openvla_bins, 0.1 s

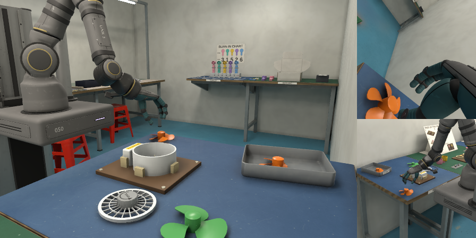R -72 -2 855, 33 92 22, 71 -40 57, 37, tips 12 15 104, 20 64 105, 5 64 105. Base. Camera 1064, -1 -97 -23

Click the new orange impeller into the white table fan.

129 130 129 129 126 131 116 128 128 128 128 128 128 128 128 128 128 128 128
